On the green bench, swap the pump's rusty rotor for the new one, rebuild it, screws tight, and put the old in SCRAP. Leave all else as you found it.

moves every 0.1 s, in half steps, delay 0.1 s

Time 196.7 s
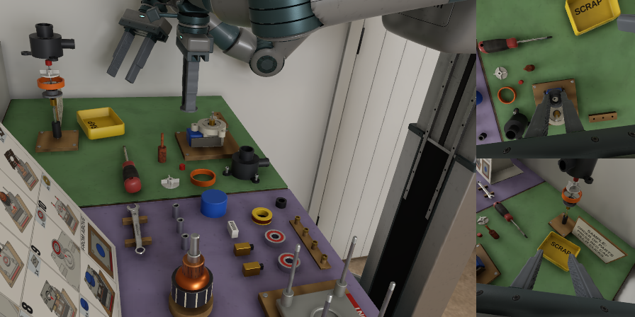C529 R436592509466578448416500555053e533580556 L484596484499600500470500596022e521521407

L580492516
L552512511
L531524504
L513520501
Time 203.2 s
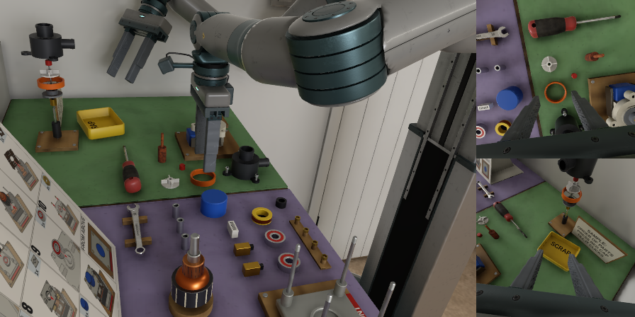C529 R436592509466578448416500555053e533580556 L495612446500600500470500596067e533530372

hold
hold
hold
hold
L501514498
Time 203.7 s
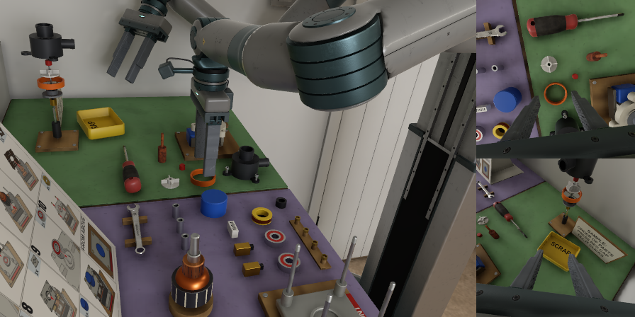C529 R436592509466578448416500555053e533580556 L495614446500600500470500595067e534531372

L501528498e502510505
L502540496
L501538498
L501532498
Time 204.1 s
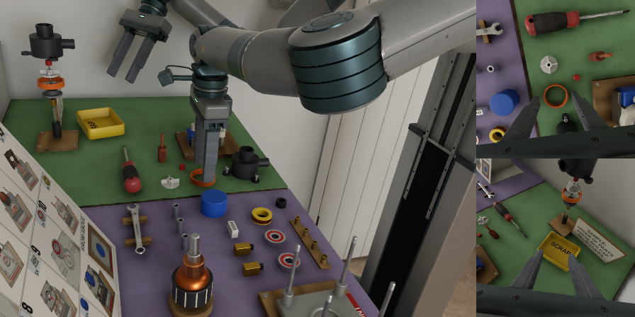C529 R436592509466578448416500555053e533580556 L495618446500600500470500596067e534533373

L503524499
L503514499
hold
hold
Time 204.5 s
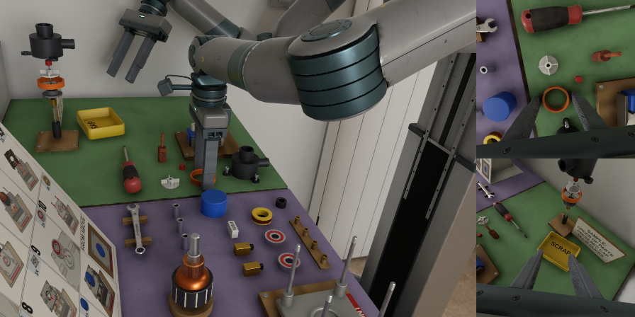C529 R436592509466578448416500555053e533580556 L495622446500600500470500596067e535535373

hold
L503498499502500501460
L503498499500500500460
L503498499500500500460
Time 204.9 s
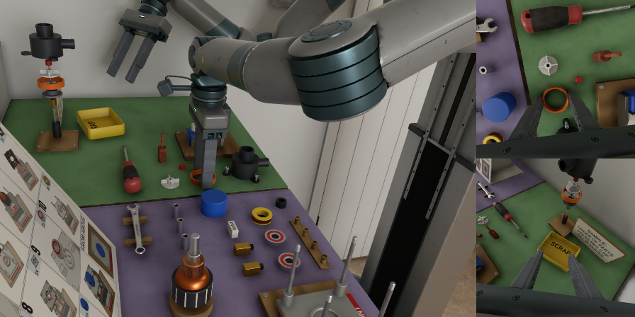C529 R436592509466578448416500555053e533580556 L494622446500600500470500596054e535535373

L503498499500500500490
L503498499500500500490
L503498499500500500490
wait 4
L503486499
L503472499
L502446501
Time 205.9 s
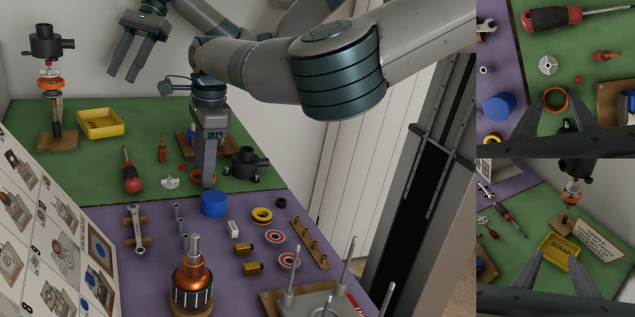C529 R436592509466578448416500555053e533580556 L495622446500600500470500596054e535535374

L503426503
L504406517e479450498
L503396534e473448513
L505404565500500500500e463452541
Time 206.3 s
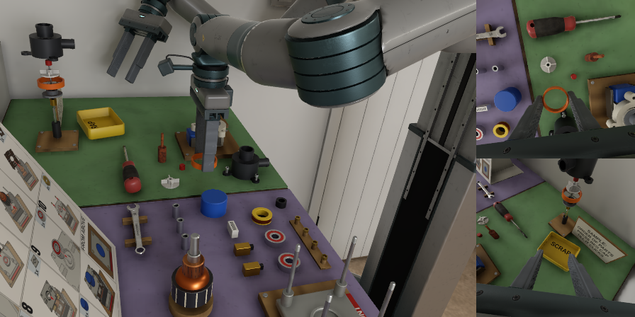C529 R436592509466578448416500555053e533580556 L495611447500600500470500595054e533531372

L506420594e458464569
L507438618e456476594
L509450629e458484610
L508458631e463486615
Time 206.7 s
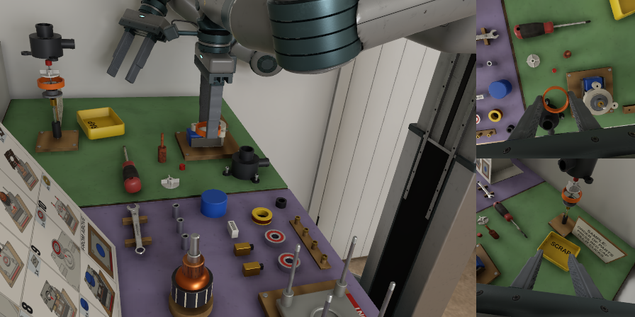C529 R436592509466578448416500555053e533580556 L495599461500600500470500595054e527524381

L509464628
L508480610
L509496588
L505514556
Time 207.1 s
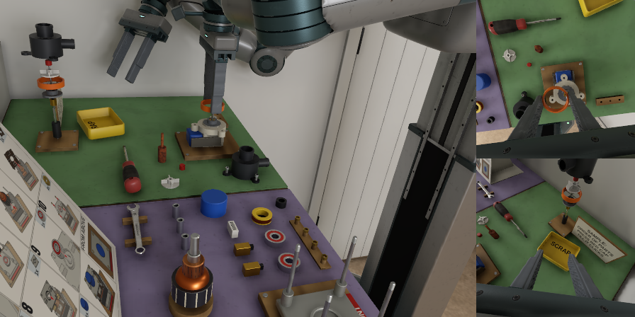C529 R436592509466578448416500555053e533580556 L496594481500600500470500595054e522522398

L504524528
L502520510
hold
hold
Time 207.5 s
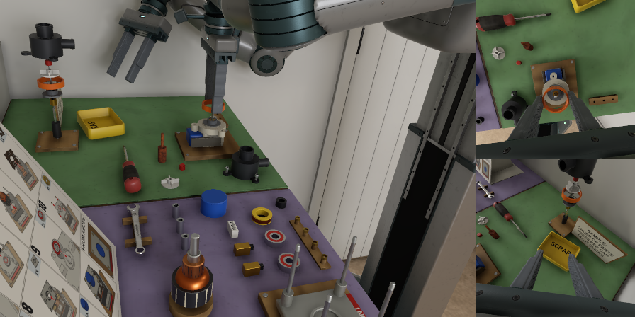C529 R436592509466578448416500555053e533580556 L496597486500600500470500595054e522524405

hold
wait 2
L503506499
L501512498
L501520498
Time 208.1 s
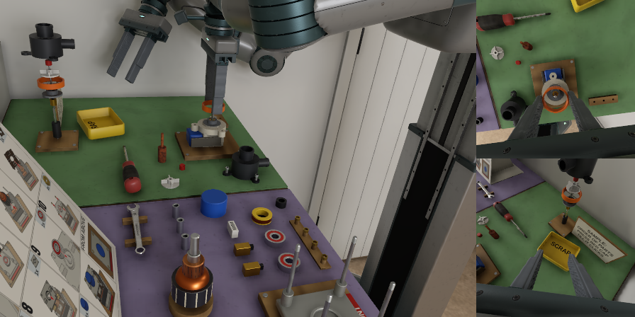C529 R436592509466578448416500555053e533580556 L497597486500600500470500595054e522525405

L503524499
L503530499
L503534497
L503532497
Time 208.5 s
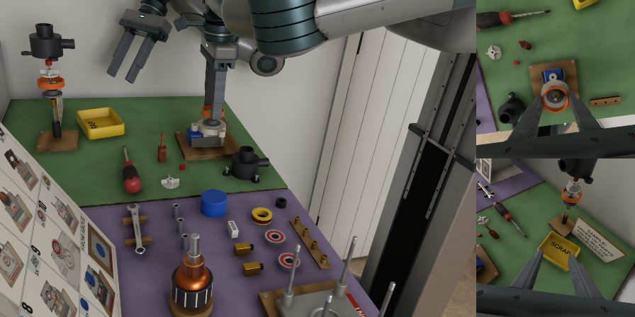C529 R436592509466578448416500555053e533580556 L497601486500600500470500595054e523527406

L503526497
L503518499
L503514499
hold
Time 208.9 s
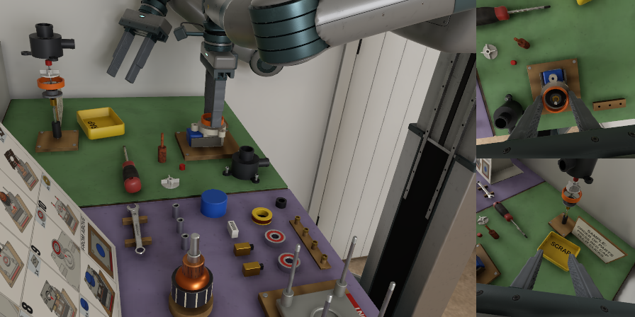C529 R436592509466578448416500555053e533580556 L497606486500600500470500595054e524530406

L503504499
hold
hold
L503500499500500500514
hold
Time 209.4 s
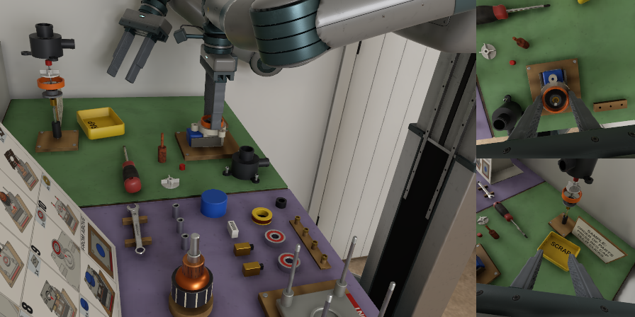C529 R436592509466578448416500555053e533580556 L497607486500600500470500595054e524530406

hold
hold
L503488499
L503472499e493478495
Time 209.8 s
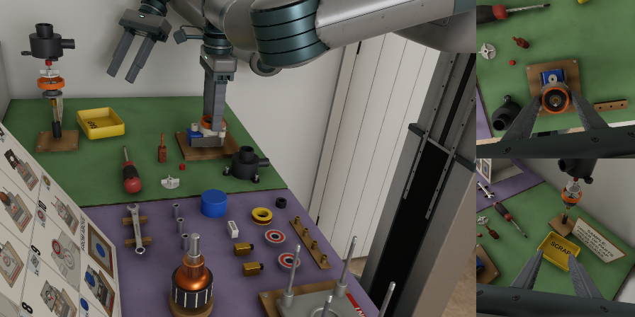C529 R436592509466578448416500555053e533580556 L497607486500600500470500595068e524530406

L502452496500500500484
L500434494
L494434478500500500500
L483446452
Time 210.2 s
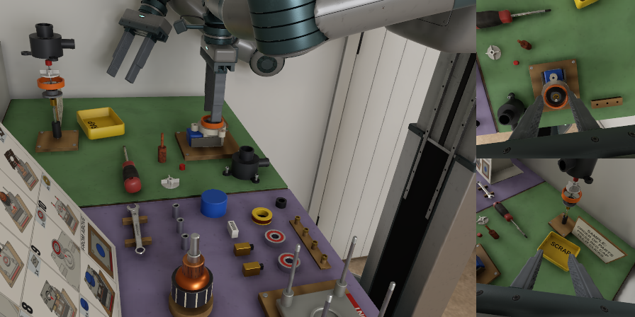C529 R436592509466578448416500555053e533580556 L496600486500600500470500596052e523526405

L471470419
L462494393
L457516380
L456538377
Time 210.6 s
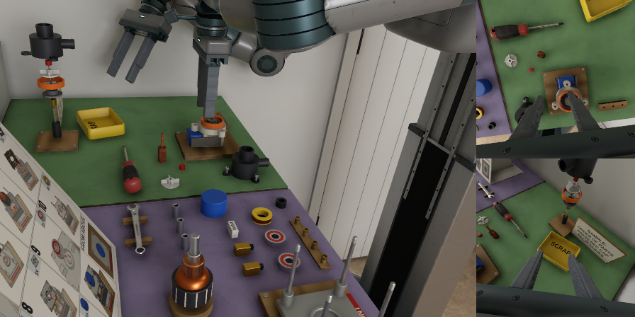C529 R436592509466578448416500555053e533580556 L492596474500600500470500596052e523523397

L458556378e528518423
L457564380e529520432
L459566385e527520440
L462562393
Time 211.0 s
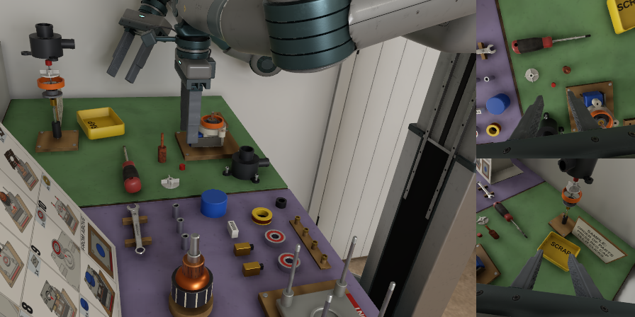C529 R436592509466578448416500555053e533580556 L484604455500600500470500596052e527525384

L469554409
L476540429
L485526453
L494514474
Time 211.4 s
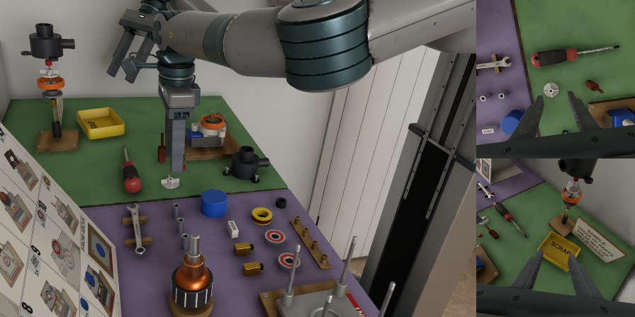C529 R436592509466578448416500555053e533580556 L479613442500600500470500596052e530528377

hold
hold
hold
hold
L503512499
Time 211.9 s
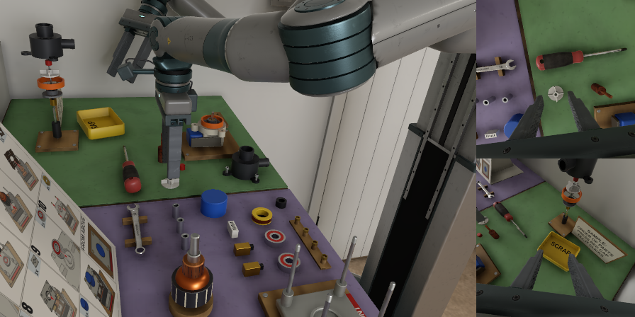C529 R436592509466578448416500555053e533580556 L478614439500600500470500596052e531529375

L503528499
L502538501
L500538500
L500532500
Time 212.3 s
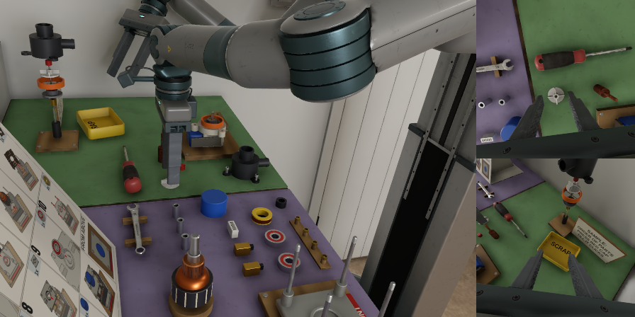C529 R436592509466578448416500555053e533580556 L478618439500600500470500595052e532531376

L503524499
L503514499
hold
L503500499
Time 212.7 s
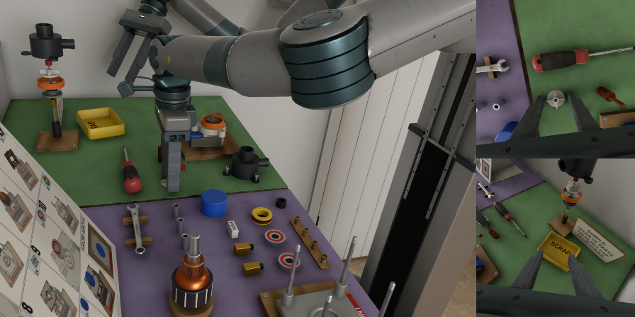C529 R436592509466578448416500555053e533580556 L478622439500600500470500596052e532533377

hold
L503498499500500500460
L503498499500500500460
L503498499500500500462
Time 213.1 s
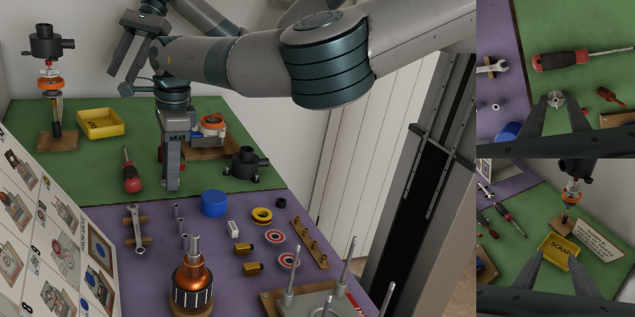C529 R436592509466578448416500555053e533580556 L478622439500600500470500596037e532533377

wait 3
L504486502
L505472504
L511452520e488474502
L518440540
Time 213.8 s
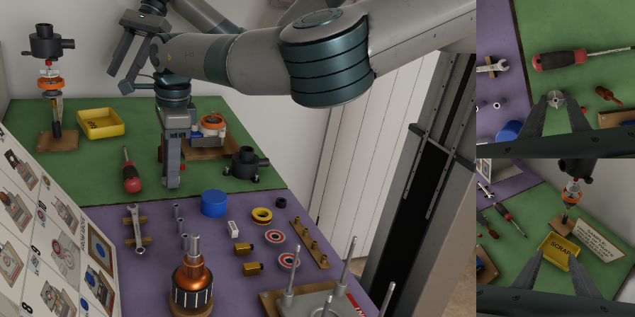C529 R436592509466578448416500555053e533580556 L478620440500600500470500596037e532533377

L530430569
L539424592
L545422605
L549422611
